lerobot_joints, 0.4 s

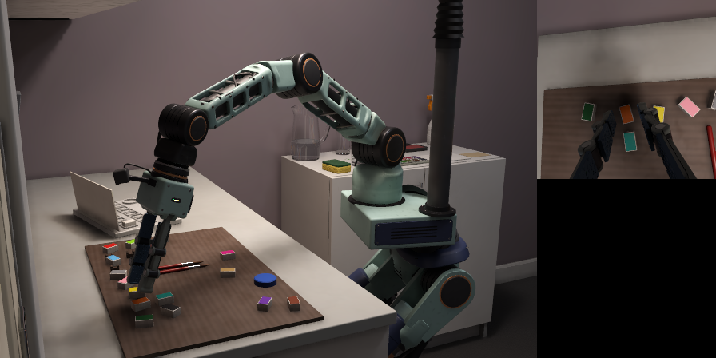R joints -32 52 15 55 -20 55 22, 617 452 67, 30 15 -94, 44 -90 0, 37. Torso joints 227. Base. Camera 534 1446 482, -14 -96 -24, -99 15 -1
{"j1.pos": -32.2, "j2.pos": 52.2, "j3.pos": 15.1, "j4.pos": 55.2, "j5.pos": -20.1, "j6.pos": 55.3, "j7.pos": 22.3, "grip.pos": 27, "t1.pos": 226.6, "forward.pos": 0.0, "left.pos": 0.0, "turn_left.pos": 0.0}

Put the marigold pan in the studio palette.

{"j1.pos": -32.6, "j2.pos": 52.9, "j3.pos": 15.1, "j4.pos": 54.7, "j5.pos": -20.2, "j6.pos": 54.8, "j7.pos": 22.3, "grip.pos": 27, "t1.pos": 226.6, "forward.pos": 0.0, "left.pos": 0.0, "turn_left.pos": 0.0}
